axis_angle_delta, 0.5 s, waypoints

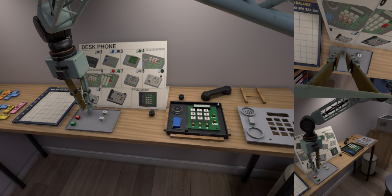R 908 -601 59, 0 0 -100, -100 1 0, 26. Camera 480 -83 520, 21 -77 -61, -98 -18 -11

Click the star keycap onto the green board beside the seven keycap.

position: 0.1 -0.1 -2.4; rotation: -0.02 -0.08 1.00 1.0
